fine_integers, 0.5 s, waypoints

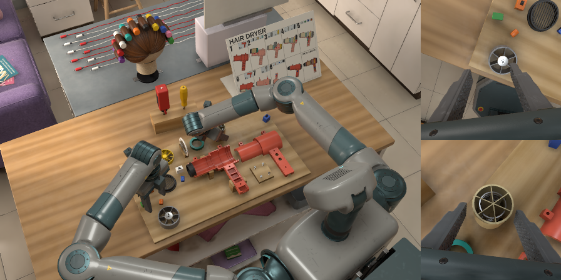R 717 -147 46, 19 -54 -82, -95 -33 0, 80. L 539 245 180, 0 0 -100, 35 -94 0, 63. Base. Camera -149 546 1502, 47 -36 -80, -61 -80 0
71678,-14692,4553,22017,-15672,6932,7970,53899,24536,17989,30889,5531,-14,6281,0,0,0

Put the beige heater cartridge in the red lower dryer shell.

71675,-14674,5110,22047,-15702,6898,5070,53910,24537,17984,30887,5532,-14,6281,0,0,0
